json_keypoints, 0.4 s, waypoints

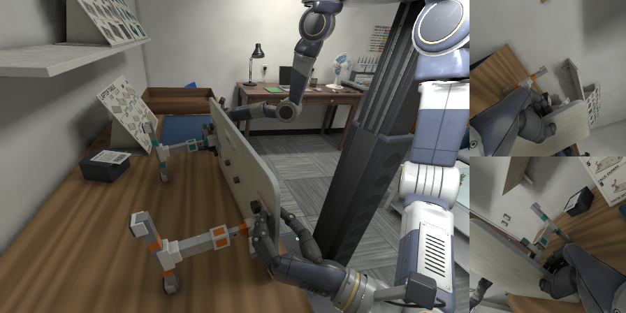R 414 -219 918, -10 99 -9, 98 8 -16, 17, tips 15 31 124, 21 63 125, 4 63 125, -13 64 121, -28 65 109. L 410 275 1011, 4 -98 20, -99 -1 15, 17, tips 15 -30 124, 21 -63 125, 4 -62 125, -13 -64 122, -28 -65 109. Base. Camera 566 520 1298, -26 -82 -51, -96 27 5
{"right": {"points": [425.9, -337.9, 929.2, 396.5, -220.5, 921.3, 432.4, -217.5, 915.4], "thumb": [14.8, 31.3, 124.4], "index": [21.1, 63.0, 125.4], "middle": [3.9, 62.7, 125.3], "ring": [-12.6, 63.8, 121.4], "little": [-27.5, 65.1, 109.2]}, "left": {"points": [404.9, 392.5, 987.1, 391.3, 275.0, 1014.4, 428.2, 275.3, 1008.6], "thumb": [14.7, -30.5, 124.2], "index": [21.1, -63.3, 125.4], "middle": [3.9, -62.2, 125.2], "ring": [-12.7, -63.7, 121.5], "little": [-27.6, -65.3, 109.5]}, "base": [0.0, 0.0, 0.000]}

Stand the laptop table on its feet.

{"right": {"points": [426.0, -338.0, 929.2, 404.7, -219.9, 920.0, 424.4, -218.3, 916.8], "thumb": [15.8, 40.2, 122.8], "index": [21.1, 56.8, 124.7], "middle": [3.8, 58.7, 124.8], "ring": [-12.6, 55.9, 121.6], "little": [-27.6, 57.3, 109.2]}, "left": {"points": [404.9, 392.6, 987.1, 399.8, 275.1, 1013.0, 419.6, 275.2, 1009.9], "thumb": [14.8, -33.8, 123.3], "index": [21.1, -58.9, 124.6], "middle": [3.8, -59.3, 124.7], "ring": [-12.8, -59.9, 121.7], "little": [-27.6, -57.0, 109.5]}, "base": [-0.1, 0.0, 0.000]}
